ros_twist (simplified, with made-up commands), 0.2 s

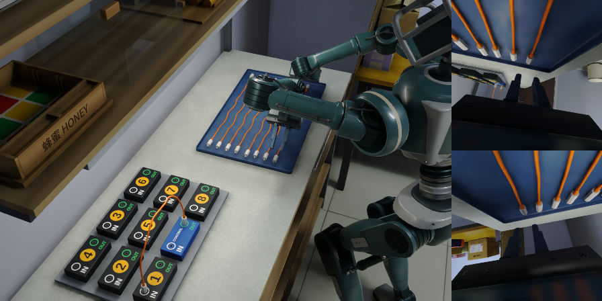R 585 -23 883, 45 -62 -64, 80 60 -1, 24. L 307 333 883, -47 60 -65, -79 -61 1, 24. Base. Camera -614 1096 1882, 65 -40 -65, -52 -85 0

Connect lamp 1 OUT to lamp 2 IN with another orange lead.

right_twist: {linear: {x: 0.000, y: -0.006, z: -0.128}, angular: {x: 0.00, y: 0.00, z: 0.02}}
right_gripper: {position: 0.024}
left_twist: {linear: {x: 0.003, y: -0.002, z: -0.128}, angular: {x: 0.00, y: 0.00, z: 0.00}}
left_gripper: {position: 0.024}
cmd_vel: {linear: {x: 0.000, y: 0.000}, angular: {z: 0.00}}
